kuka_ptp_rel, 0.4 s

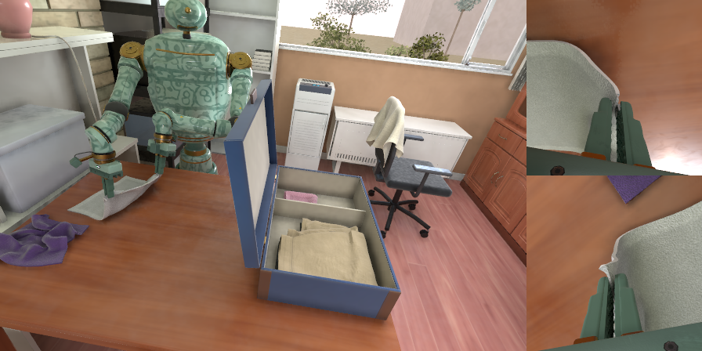R joints 57 2 -25 54 54 -111 -96, 636 -156 106, 18 1 -98, -48 -87 -9, 4. L joints 55 7 -75 96 68 -111 84, 446 -47 97, 32 -10 -94, 48 87 7, 7. Torso joints 360. Base. Camera 1419 337 709, -85 4 -52, -1 100 9

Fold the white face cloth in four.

R: PTP_REL {A1 1.27, A2 -0.32, A3 -0.47, A4 -3.15, A5 -0.59, A6 2.19, A7 -1.48}
R: GRIP(1.8)
L: PTP_REL {A1 0.13, A2 -0.19, A3 0.22, A4 -1.33, A5 -0.13, A6 1.05, A7 -1.28}
L: GRIP(7.7)
SET_base({forward -89.6, left 11.7, turn_left -2.88})
